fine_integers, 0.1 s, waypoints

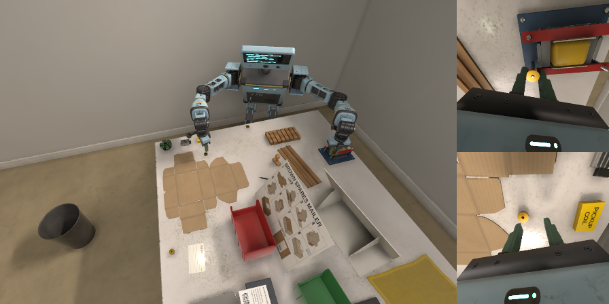R 688 -336 54, 0 1 -100, -78 -63 0, 44. L 636 467 76, 0 0 -100, -11 99 0, 24. Base. Camera 1603 19 1107, -64 -14 -75, -17 98 -3
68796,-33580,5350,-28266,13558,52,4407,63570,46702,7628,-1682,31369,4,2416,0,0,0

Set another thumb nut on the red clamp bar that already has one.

68768,-33582,5403,-28216,13648,115,4407,63617,46692,7792,-1809,31306,4,0,34,-17,2
